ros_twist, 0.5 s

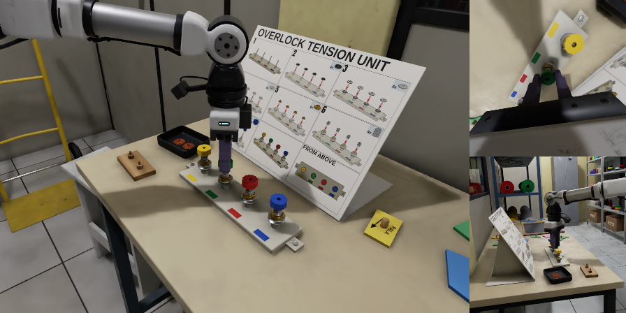R 794 70 78, 0 0 -100, 65 76 0, 28. Camera 478 -342 417, 54 65 -54, 78 -62 3

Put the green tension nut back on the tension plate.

twist: {linear: {x: 0.000, y: 0.000, z: 0.000}, angular: {x: 0.00, y: -0.01, z: -2.16}}
gripper: {position: 0.021}
